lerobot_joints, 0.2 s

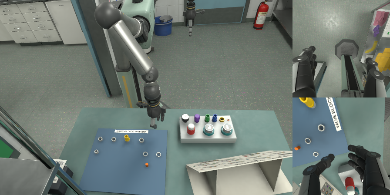R joints 13 135 -68 120 -29 19 19, 189 -615 116, 1 1 -100, 21 98 1, 35, tips 0 -27 145, 23 26 146, 0 26 147, -23 25 146. L joints 129 39 -110 134 -73 26 -86, 380 155 236, 0 0 -100, 0 -100 0, 126, tips 0 76 145, 23 -74 147, 0 -74 147, -23 -74 147. Torso joints 771. Base. Camera 312 -1235 945, -17 68 -71, 99 12 -12
{"right_j1.pos": 13.2, "right_j2.pos": 134.6, "right_j3.pos": -68.0, "right_j4.pos": 120.1, "right_j5.pos": -29.2, "right_j6.pos": 18.5, "right_j7.pos": 19.5, "right_grip.pos": 28, "right_thumb_x.pos": 0.0, "right_thumb_y.pos": -27.2, "right_thumb_z.pos": 145.3, "right_index_x.pos": 23.0, "right_index_y.pos": 25.6, "right_index_z.pos": 146.3, "right_middle_x.pos": 0.0, "right_middle_y.pos": 25.8, "right_middle_z.pos": 146.5, "right_ring_x.pos": -23.0, "right_ring_y.pos": 25.3, "right_ring_z.pos": 146.3, "left_j1.pos": 129.4, "left_j2.pos": 38.8, "left_j3.pos": -109.8, "left_j4.pos": 134.4, "left_j5.pos": -72.8, "left_j6.pos": 25.7, "left_j7.pos": -85.8, "left_grip.pos": 100, "left_thumb_x.pos": 0.0, "left_thumb_y.pos": 75.7, "left_thumb_z.pos": 144.9, "left_index_x.pos": 23.0, "left_index_y.pos": -74.0, "left_index_z.pos": 146.6, "left_middle_x.pos": 0.0, "left_middle_y.pos": -74.0, "left_middle_z.pos": 146.6, "left_ring_x.pos": -23.0, "left_ring_y.pos": -74.0, "left_ring_z.pos": 146.6, "t1.pos": 770.6, "forward.pos": 0.0, "left.pos": 0.0, "turn_left.pos": 0.0}

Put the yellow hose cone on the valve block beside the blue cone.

{"right_j1.pos": 16.1, "right_j2.pos": 136.2, "right_j3.pos": -80.5, "right_j4.pos": 118.6, "right_j5.pos": -23.5, "right_j6.pos": 18.8, "right_j7.pos": 11.7, "right_grip.pos": 28, "right_thumb_x.pos": 0.0, "right_thumb_y.pos": -27.5, "right_thumb_z.pos": 145.7, "right_index_x.pos": 23.0, "right_index_y.pos": 26.0, "right_index_z.pos": 146.3, "right_middle_x.pos": 0.0, "right_middle_y.pos": 25.9, "right_middle_z.pos": 146.6, "right_ring_x.pos": -23.0, "right_ring_y.pos": 25.2, "right_ring_z.pos": 146.4, "left_j1.pos": 129.5, "left_j2.pos": 38.8, "left_j3.pos": -109.8, "left_j4.pos": 134.4, "left_j5.pos": -72.8, "left_j6.pos": 25.7, "left_j7.pos": -85.8, "left_grip.pos": 100, "left_thumb_x.pos": 0.0, "left_thumb_y.pos": 75.7, "left_thumb_z.pos": 144.9, "left_index_x.pos": 23.0, "left_index_y.pos": -74.0, "left_index_z.pos": 146.6, "left_middle_x.pos": 0.0, "left_middle_y.pos": -74.0, "left_middle_z.pos": 146.6, "left_ring_x.pos": -23.0, "left_ring_y.pos": -74.0, "left_ring_z.pos": 146.5, "t1.pos": 769.7, "forward.pos": 0.2, "left.pos": -0.1, "turn_left.pos": 0.0}
